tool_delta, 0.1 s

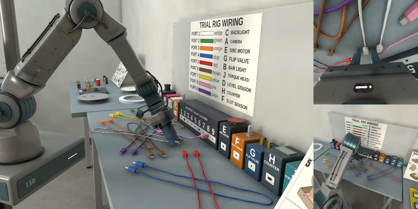R 65 371 946, 45 87 -20, 42 0 91, 30. Base. Camera 1237, 0 24 97, 100 0 0

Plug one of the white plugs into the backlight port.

R501500501500500500470
